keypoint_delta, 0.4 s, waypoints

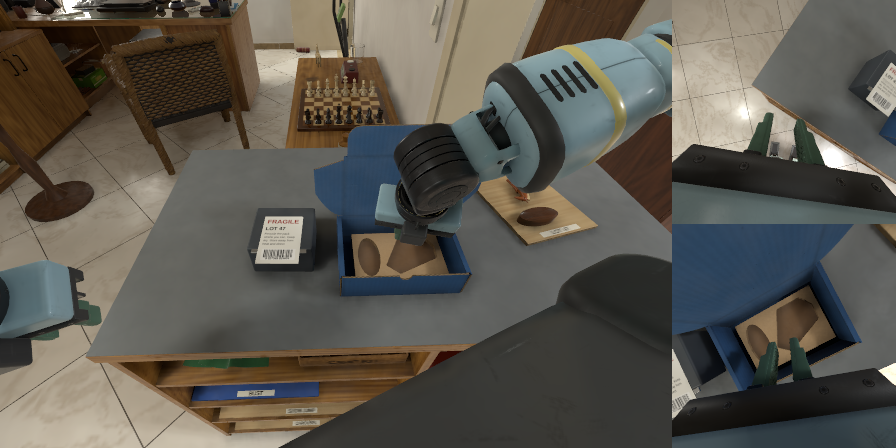R 122 387 338, 8 93 37, 97 0 -23, 17. L -289 309 143, -17 92 36, 92 1 40, 30. Base. Head -24 47. Camera 1365, 0 73 68, 100 0 0

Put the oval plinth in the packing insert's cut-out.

R636496517555499499538498466 L500500500 B500500500
